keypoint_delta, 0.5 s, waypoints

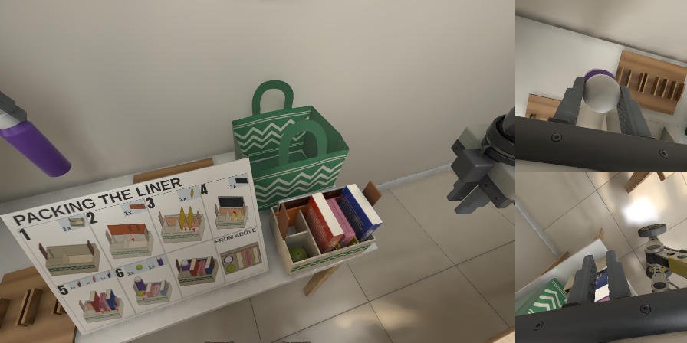R 341 306 191, 17 98 -1, -5 0 -100, 15. L -463 232 326, -12 94 33, 94 0 34, 39. Base. Head 0 50. Camera 576, 0 77 64, 100 0 0

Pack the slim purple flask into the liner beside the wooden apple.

R500500500 L668429483529501481542501527 B500500500
